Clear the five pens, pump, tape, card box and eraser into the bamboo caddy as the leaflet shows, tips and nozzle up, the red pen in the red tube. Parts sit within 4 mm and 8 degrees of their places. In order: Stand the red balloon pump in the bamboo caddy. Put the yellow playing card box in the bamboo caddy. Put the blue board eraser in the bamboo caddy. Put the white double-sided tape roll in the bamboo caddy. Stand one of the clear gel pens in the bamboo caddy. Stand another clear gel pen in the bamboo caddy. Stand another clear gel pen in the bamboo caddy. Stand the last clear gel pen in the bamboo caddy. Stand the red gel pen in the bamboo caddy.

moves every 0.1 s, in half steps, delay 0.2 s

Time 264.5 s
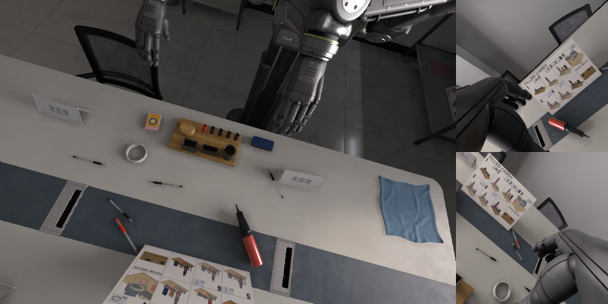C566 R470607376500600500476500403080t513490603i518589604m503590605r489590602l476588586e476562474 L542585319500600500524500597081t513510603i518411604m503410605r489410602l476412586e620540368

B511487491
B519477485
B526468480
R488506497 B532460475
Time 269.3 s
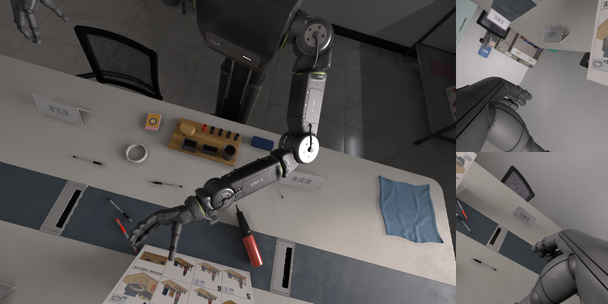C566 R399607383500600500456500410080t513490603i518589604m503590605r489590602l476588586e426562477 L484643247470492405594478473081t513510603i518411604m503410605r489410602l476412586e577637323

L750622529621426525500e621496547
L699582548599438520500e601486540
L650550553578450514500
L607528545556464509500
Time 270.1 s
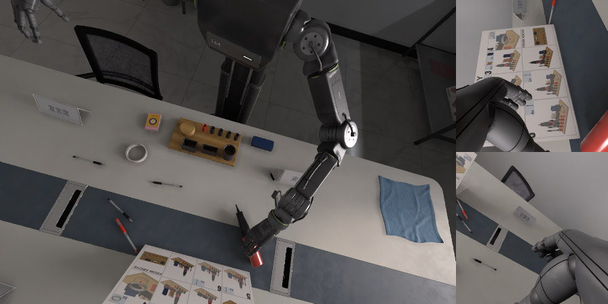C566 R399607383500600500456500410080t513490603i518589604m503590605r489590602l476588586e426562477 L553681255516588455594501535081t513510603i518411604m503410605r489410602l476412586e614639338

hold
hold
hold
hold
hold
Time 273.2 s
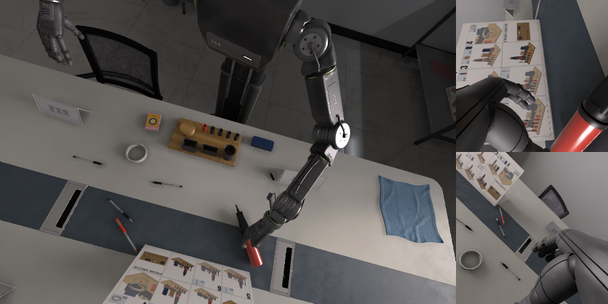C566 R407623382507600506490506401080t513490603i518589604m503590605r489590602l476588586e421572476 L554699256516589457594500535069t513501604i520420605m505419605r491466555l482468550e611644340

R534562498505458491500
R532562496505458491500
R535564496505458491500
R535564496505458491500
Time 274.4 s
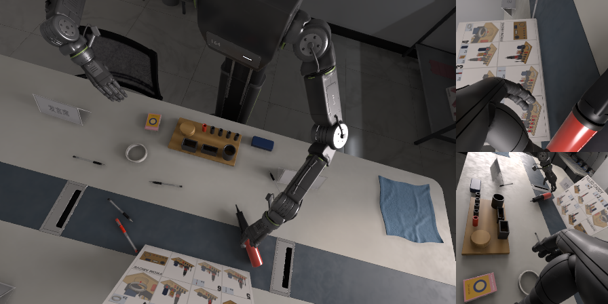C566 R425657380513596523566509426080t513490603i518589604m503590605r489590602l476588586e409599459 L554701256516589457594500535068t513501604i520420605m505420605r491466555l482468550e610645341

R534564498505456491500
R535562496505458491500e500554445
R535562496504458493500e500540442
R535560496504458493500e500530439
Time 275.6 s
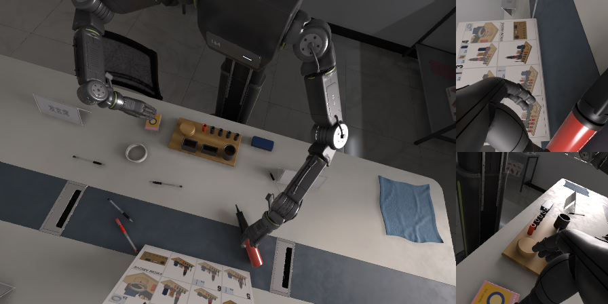C566 R440687378505593537599501485080t513490603i518589604m503590605r489590602l476588586e409620432 L554701256516589457594500535068t513501604i520420605m505420605r491466555l482468550e610645341

hold
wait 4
R502498504
hold
hold
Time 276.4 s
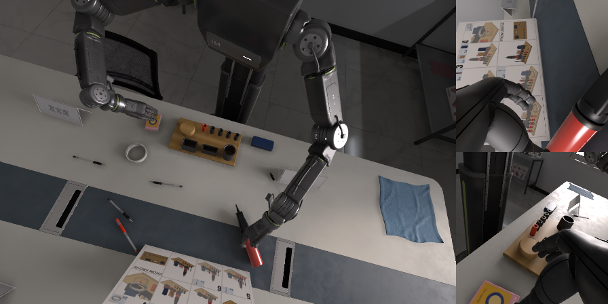C566 R440688378505593537599500488080t513490603i518589604m503590605r489590602l476588586e409620430 L554701256516589457594500535068t513501604i520420605m505420605r491466555l482468550e610645341

R502498501
hold
hold
L502518501500502500500
L502536501
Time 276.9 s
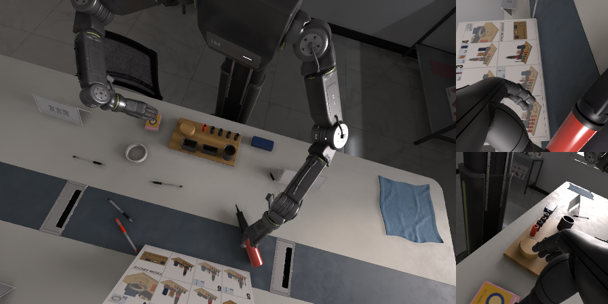C566 R440688379505593537599500488080t513490603i518589604m503590605r489590602l476588586e409620430 L554701256516589457594500535068t513501604i520420605m505420605r491466555l482468550e610645341

L502546501
L503546503
L500544503
L500540503
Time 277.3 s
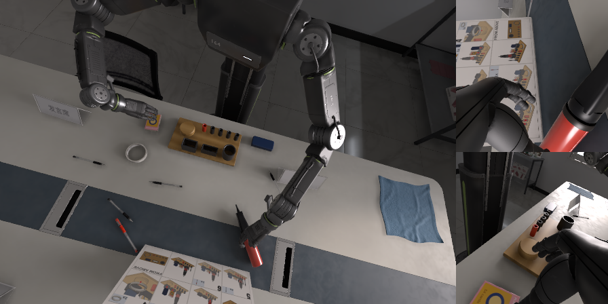C566 R440688378505593537599500488080t513490603i518589604m503590605r489590602l476588586e409620430 L554708256516589457594500534068t513501604i520420605m505420605r491466555l482468550e608646341

L500536503
L500534503
L502534501
L502534501
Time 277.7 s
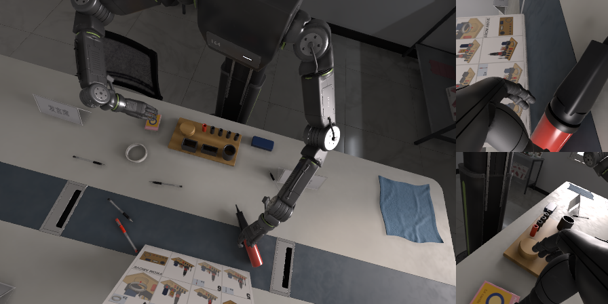C566 R440688378505593537599500488080t513490603i518589604m503590605r489590602l476588586e409620430 L554715256516589457594500534068t513501604i520420605m505420605r491466555l482468550e605648341

L502530501
L503524503
L500514503
L500506503
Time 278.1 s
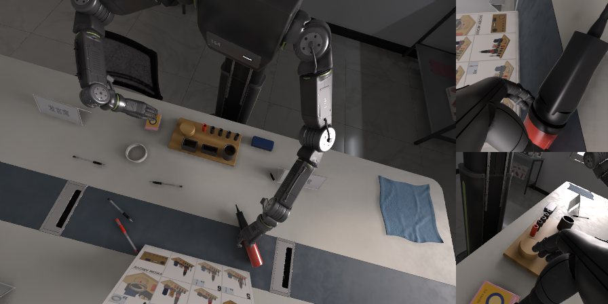C566 R440688378505593537599500488080t513490603i518589604m503590605r489590602l476588586e409620430 L554721256516589457594500534068t513501604i520420605m505420605r491466555l482468550e602650340

hold
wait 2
Lt500494500i499505500m500505500
hold
Lt500494500m500505500
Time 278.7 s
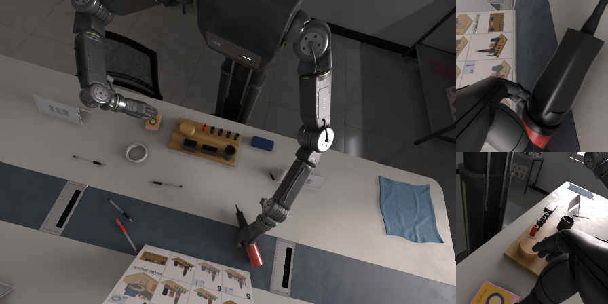C566 R440688379505593537599500488080t513490603i518589604m503590605r489590602l476588586e409620430 L554723256516589457594500534068t513501604i520420605m505420605r491466555l482468550e600650340

Lt500494500i500504500m500505500
Lt499494500i500504500m500505500
Li500504500m500505500
Lt500495500i500505500m500505500
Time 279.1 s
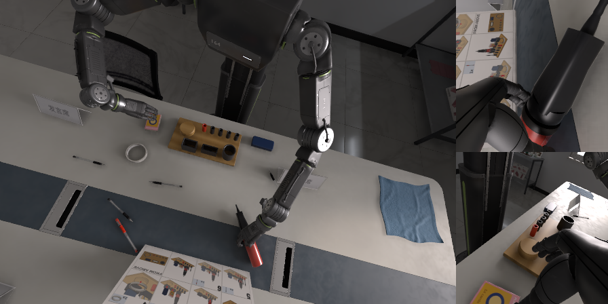C566 R440688379505593537599500488080t513490603i518589604m503590605r489590602l476588586e409620430 L554723256516589457594500534056t513494604i520426605m505426605r491466555l482468550e600650340

Lt500495500i500505500m500505500
Li500505500m500505500
Lt500501500i500505500m500505500
Li500505500m500499500
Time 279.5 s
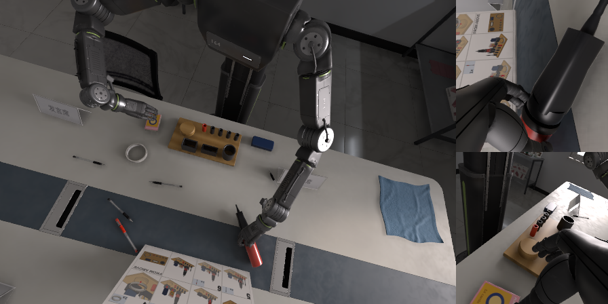C566 R440688379505593537599500488080t513490603i518589604m503590605r489590602l476588586e409620430 L554723256516589457594500534044t513489604i520432605m505432605r491466555l482468550e600650340

Li500505500m500499500
Lt500499500i500501500m500501500
Lt501489499i500504499m500506499r500500499
Lt501479497i499508499m500511498r500500497l501500498
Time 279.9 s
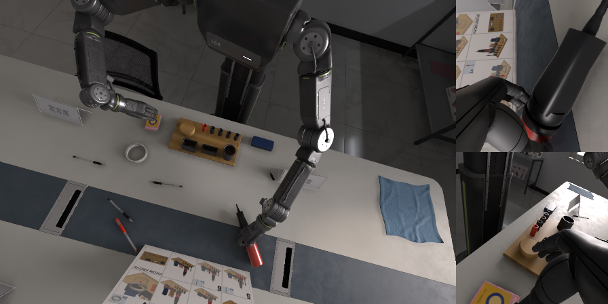C566 R440688379505593537599500488080t513490603i518589604m503590605r489590602l476588586e409620430 L554723256516589457594500534043t512490604i520436606m505433605r491466555l482468550e600650340

Lt502474495i499511498m500512497
Li499511498l501499498
Lt502475494i499513497m499513496r500500498l501499498
Lr500500498
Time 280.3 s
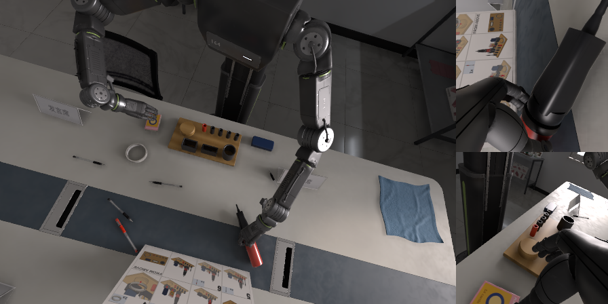C566 R440688378505593537599500488080t513490603i518589604m503590605r489590602l476588586e409620430 L554723256516589457594500534039t513487604i520437606m505436605r492466553l482467548e600650340

Lr500500498l500500498
hold
Lr500500498l500500498
L500490503
L500476503
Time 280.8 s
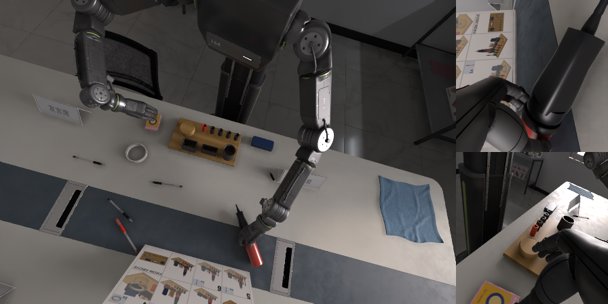C566 R440688378505593537599500488080t513490603i518589604m503590605r489590602l476588586e409620430 L554723256516589457594500534038t513487604i520437605m505436605r492466550l482467546e600650340

L501464511504500501500t501475494r500499498l500499498
L496456529515502505500
L494452550525502508500
L491454569533502510500
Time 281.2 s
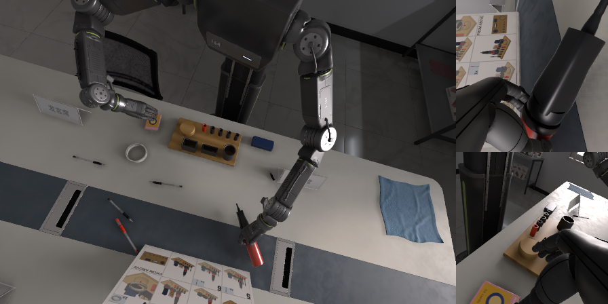C566 R440688378505593537599500488080t513490603i518589604m503590605r489590602l476588586e409620430 L554719257516590459594500534038t513487605i520437605m505436605r492466548l482466544e603649341

L489454580539500513500
L488456585541502514500r500499499l500499500
L488456587544502514500
L487458589544502514500
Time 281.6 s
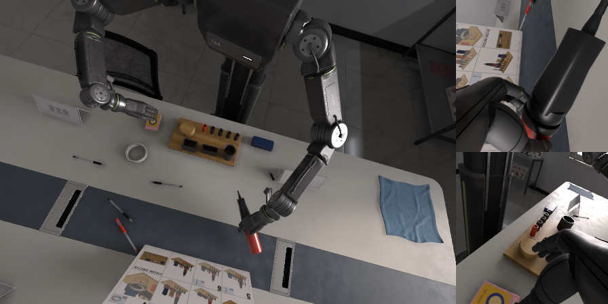C566 R440688379505593537599500488080t513490603i518589604m503590605r489590602l476588586e409620430 L552711270509597477594499534038t513487605i520437605m505436605r492465548l482466543e611646343

L487456589544502514500
L487456589545502515500
L488456587545502515500
L488458587545502515500
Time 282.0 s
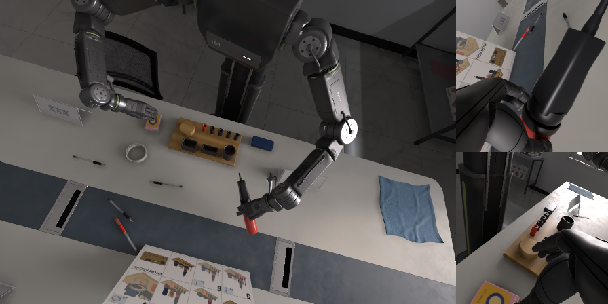C566 R440688378505593537599499488080t513490603i518589604m503590605r489590602l476588586e409620430 L549703286501600502595498532038t513487604i520437605m505436605r492464547l482465543e618643345

L487458589544502514500
L487460589544502514500
L487460589545502515500
L487460589545502515500
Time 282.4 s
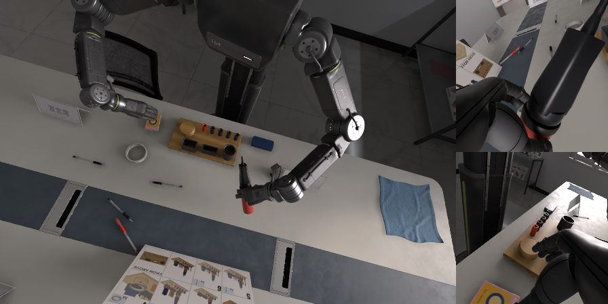C566 R440688378505593537599500488080t513490603i518589604m503590605r489590602l476588586e409620430 L546696302493596528595498531038t512487604i520437605m505436605r492464547l482465543e623640347

L487460589545502515500
L487460589544502514500
L485462588544502514500
L481466586544502514500
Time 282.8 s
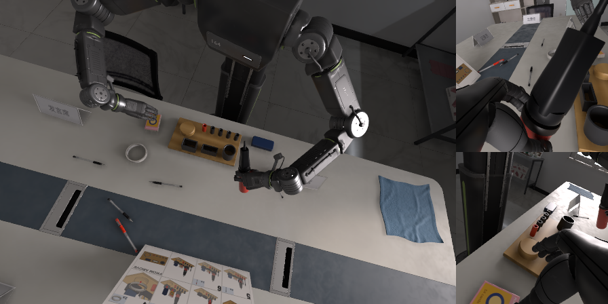C566 R440688378505593537599500488080t513490603i518589604m503590605r489590602l476588586e409620430 L544689319485584552596499529038t512487604i520437605m505436605r492464547l482465543e626639350

L476474583544502514500
L471482576539500513500
L471488567535500512500
L470494559531500511500
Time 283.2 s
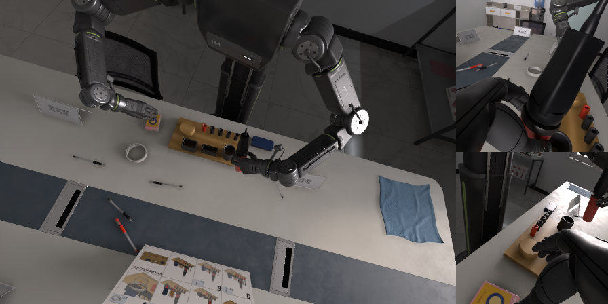C566 R440688379505593537599500488080t513490603i518589604m503590605r489590602l476588586e409620430 L540683334480566572596499528038t512487604i520437605m505436605r492464547l482465543e628640353

L474496549525502508500
L476498540520502507500
L482500530515500505500
L490500518509500502500
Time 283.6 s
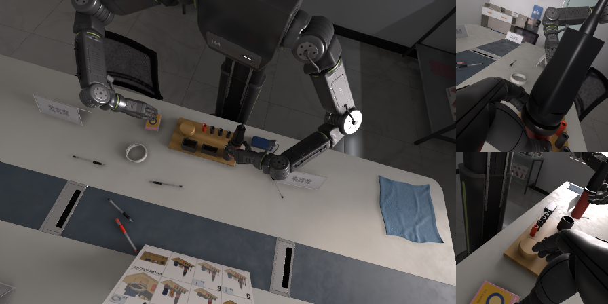C566 R440688379505593537599500488080t513490603i518589604m503590605r489590602l476588586e409620430 L534681345477551583596499528038t512487604i520437605m505436605r492464547l482465543e626644357

hold
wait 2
L502506501497500500500
L500512503496500502500
L500516506
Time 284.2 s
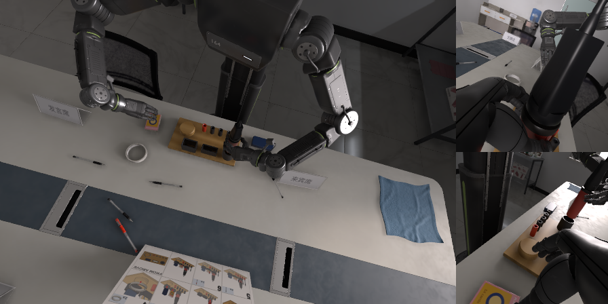C566 R440688379505593537599500488080t513490603i518589604m503590605r489590602l476588586e409620430 L532681348476546585596499527038t512487604i520437605m505436605r492464547l482465543e624646358

L502516504497500500500
L500512503
L502510501
L502508501
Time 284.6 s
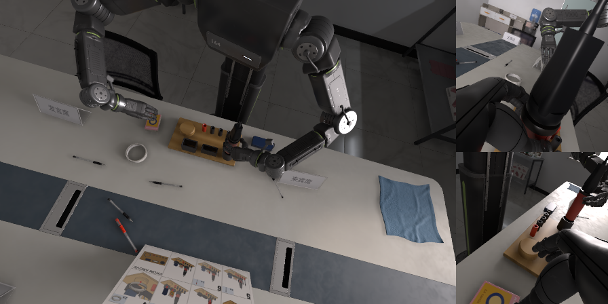C566 R440688379505593537599500488080t513490603i518589604m503590605r489590602l476588586e409620430 L532684348476548584596500527038t512487604i520437605m505436605r492464547l482465543e624647359

L502510501
L500514503
L500518503
L502526501
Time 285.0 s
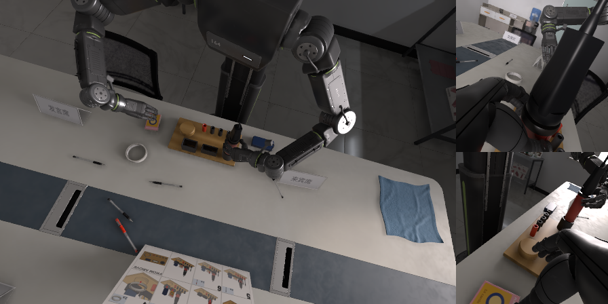C566 R440688379505593537599500488080t513490603i518589604m503590605r489590602l476588586e409620430 L532686348476548584596500527038t512487604i520437605m505436605r492464547l482465543e623648359

L502532501
L502540501
L502546501
L502548501
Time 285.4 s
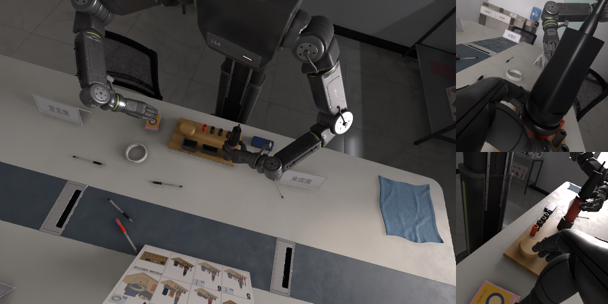C566 R440688379505593537599500488080t513490603i518589604m503590605r489590602l476588586e409620430 L532690348476548584596500527038t512487604i520437605m505436605r492464547l482465543e621650360

L500542503
L502528501
hold
hold
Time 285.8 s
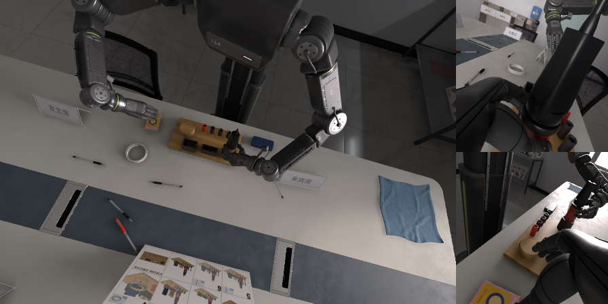C566 R440688379505593537599500488080t513490603i518589604m503590605r489590602l476588586e409620430 L532699348476548584596500527038t512487604i520437605m505436605r492464547l482465543e618653361

L502500501
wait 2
Rr500499500
Ri501500500m501500500r500483501l501493503
Ri502500500r501456489l503469505
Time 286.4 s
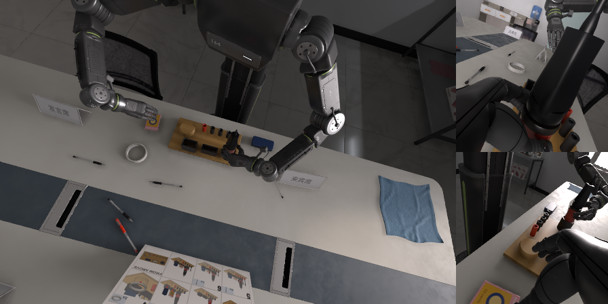C566 R440688379505593537599500488080t513490603i518589604m503590605r489590602l476588586e409620430 L532700348476548584596500527038t513487605i520437605m505436605r492464547l482465543e617653361

Rm502500500r502447464l506449489
Rr502464455l505454464
Rr501487466l504477460
Rl501497475
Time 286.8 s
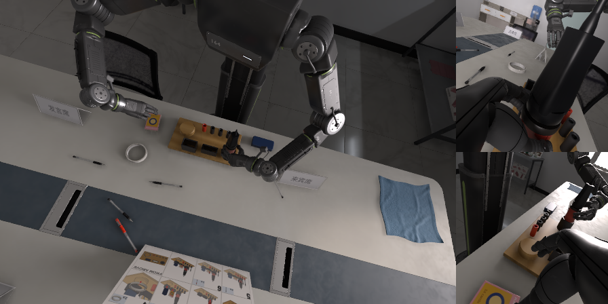C566 R440688379505593537599499488080t513490603i520589604m505590605r491538580l479544585e409620430 L532700348476548584596500527038t513487605i520437605m505436605r492464547l482465543e617653361

Rr500500496l500500494 Lt500475494i498513497m501513497r500499500
Rt500502501i500496501m500497500r500500498l500500498 Lt500481496i499510498m501510498
R502500501t500503501m500499500 Lt500493499i500503499m500503499r499500500
Rt500511503i500493502m500495501r500500498l500500498e498494493 L501498498t500501500i500499500m499500500r500501500
R502502501t500503501i500499500m500497500r500500499 Lt500501500i500499500m499499500
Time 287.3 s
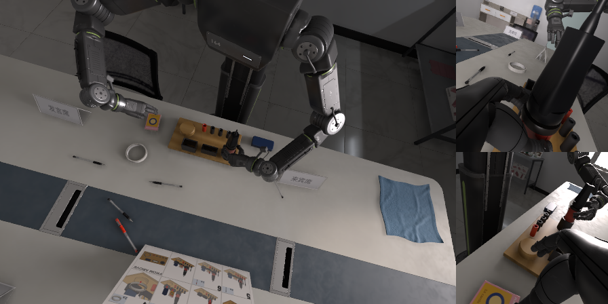C566 R440688379505593537599500488080t513490603i520587605m505588605r491534556l482533551e409620430 L532700348476548584596500527039t513488604i520437605m506436605r492464547l482465543e617653361

R502504501t500508502i500497501m500496500e497490492 L503496497t500501500i500498500m499498500
R502518501t500498499i500502499m500500499e499496486 L506490490t500502500i500498500m500497500
R503534503502498501500m500500499e501500480 L507484480t500505500i500494500m500494500r500500501l500501501
R503550503502496501500e505508473 L512478465500498497500t500507500i500491500m500492500r500502502l500500502
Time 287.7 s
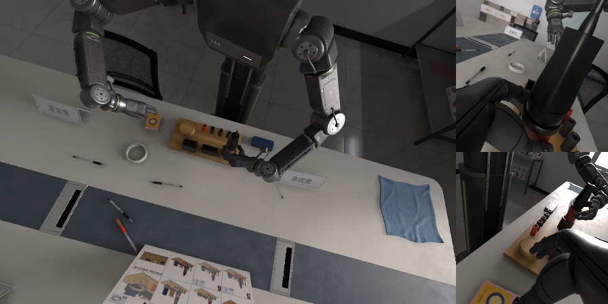C566 R440689379505593537599499488073t513498606i520583606m505584605r491534555l482532550e408619429 L532700347476548584596500527043t513490604i520435605m505434605r492465547l482465543e617653361

R503560503499494502500e508512467 L515480455497496495500t500505500r500501505l500501503
R504560501499494502500t500499500m500500501e511518469 L519490448492492488500r500501503l501502503
R504556501e512522474 L522502445489490482500r500500502l501502504
R505550504499496502500 L520510449489490480500r500499503
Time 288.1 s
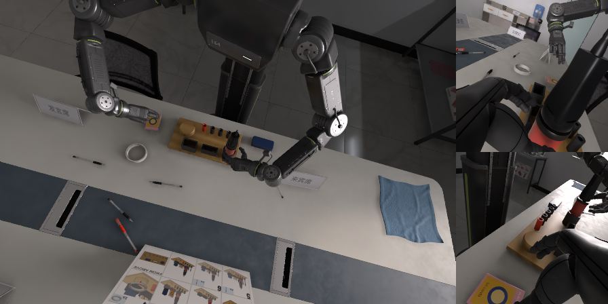C566 R441698379504592538600500491077t513495604i520585605m505585605r491534555l482532550e409620425 L534697341476550583596498529058t513496605i520426605m505426605r492466550l481466545e618652358

R503542503 L517512456489490480500l500500503
R503528503 L514512465489490482500t500499500r500500504
R502512501 L511510472492492485500r500500502
L507506482
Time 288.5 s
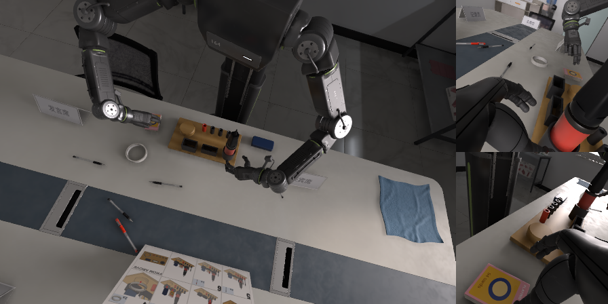C566 R441707379503593538600500493078t513494605i520585605m505585606r491534555l482532550e411624421 L538699331477558578593489535059t513497605i520425605m505425605r492465554l482467549e619649354

hold
L503500500498500499500
Lr500501500
hold
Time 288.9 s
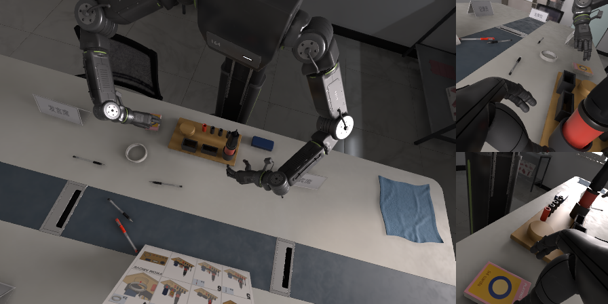C566 R441708379502593538600500493078t513494605i520585605m505585606r491534555l482532550e412625421 L539700328478561576591485538058t513496605i520425605m505425605r492466555l482467550e619647353

R502502501
R500520503501498498500
R500542503
R500558503
R502562501
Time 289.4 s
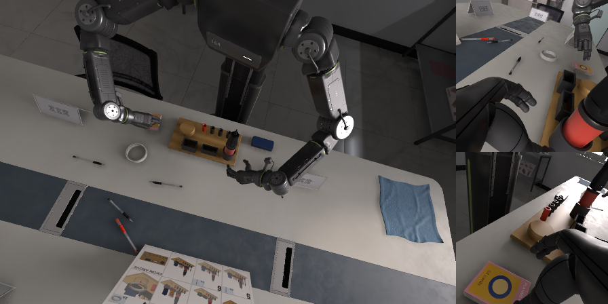C566 R441709379502593538600500493078t513494605i520585605m505585606r491534555l482532550e412625420 L539700328479562576591485538058t513496605i520425605m505425605r492467555l482467550e620647353

R502556501
R502546501
R502536504
R500528503
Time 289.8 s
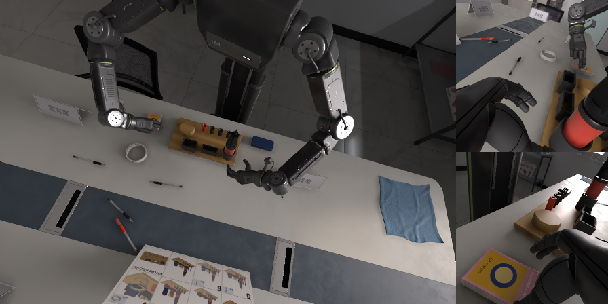C566 R441720379503592538600499494078t513494605i520585605m505585606r491534555l482532550e416632416 L539700328479562576591485538058t513496605i520425605m505425605r492467555l482467550e620647353

R502518501
hold
hold
Rm499500500
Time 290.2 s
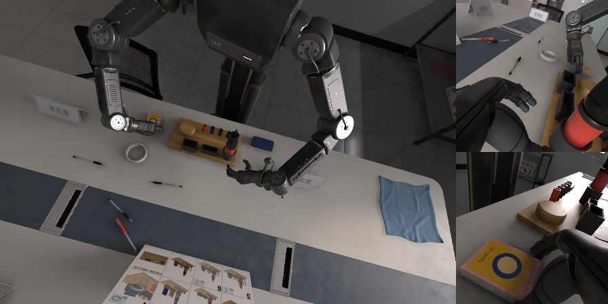C566 R441725379503592538600500494078t513494605i520585605m506585606r491534555l482532550e419636414 L539700328479562576591485538058t513496605i520425605m505425605r492467555l482467550e620647353

hold
Rt500503500i500496500m499498500
Rt500505500i500494500m499495500
Ri500494500
Rt500504500i500494500m499495500
R500500503t500504500i500494500m499494500
Rt500504500i500494500
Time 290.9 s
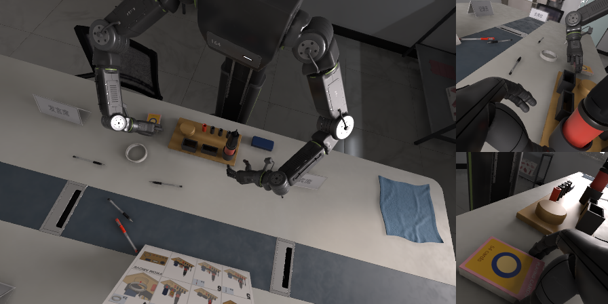C566 R441725379503592538600499494069t513499605i520579605m506582605r491534555l482532550e419636414 L539700328479562576591485538058t513496605i520425605m505425605r492467555l482467550e619647353

Rt500504500i500494501m500494501
Rt500504500i500494501m500494501
Rt500499500i500499500
Ri500502500m499495500
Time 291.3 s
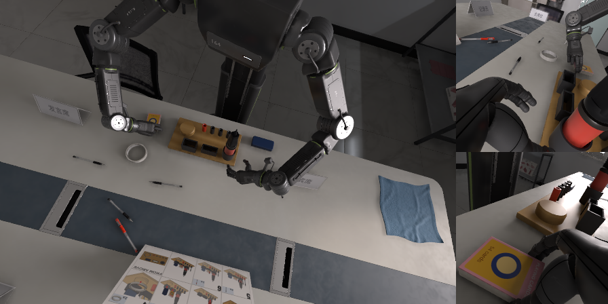C566 R441725379503592538600499494060t513503605i520573606m506578605r491534555l482532550e419636414 L539700328479562576591485538058t513496605i520425605m505425605r492467555l482467550e620647353

Rm499495500
hold
Ri500501500m500495500
Ri500502500m500495500
Rm500495500
Rm499500500
Rt500510501i500496500m499496500
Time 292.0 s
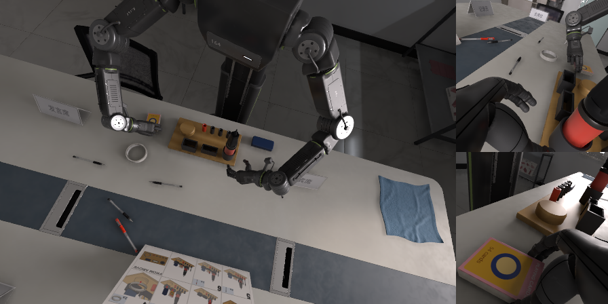C566 R441725379503592538600499494060t513501605i520575606m506573605r491534555l482532550e419636414 L539700328479562576591485538058t513496605i520425605m505425605r492467555l482467550e620647353

Rt500519500i500491500m499491499r500500498l501500498
Rt501526498i499488500m499487498
Rt501523498r500500497
Rt501523497i499489499m499485497l501500498
